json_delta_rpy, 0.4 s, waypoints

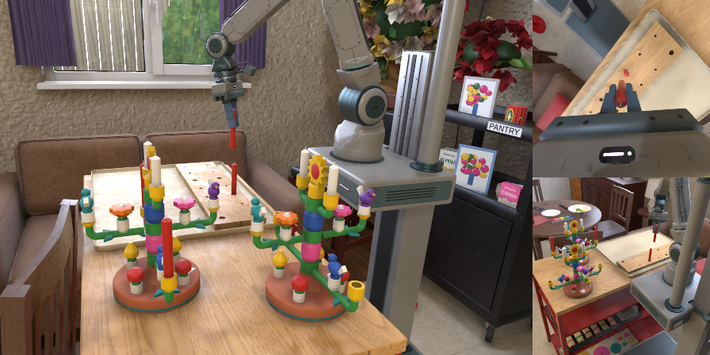R 417 -127 244, -15 14 -98, 67 74 0, 15. Base. Camera 741 1062 493, -33 -89 -32, -94 33 4

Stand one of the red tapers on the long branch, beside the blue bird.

{"arm": {"position": {"x": -6.5, "y": 134.9, "z": 62.1}, "rotation": {"roll": 0.1, "pitch": 0.4, "yaw": 0.4}, "grip": 0.00}, "base": {"forward": -0.1, "left": 0.1, "turn_left": 0.0}}
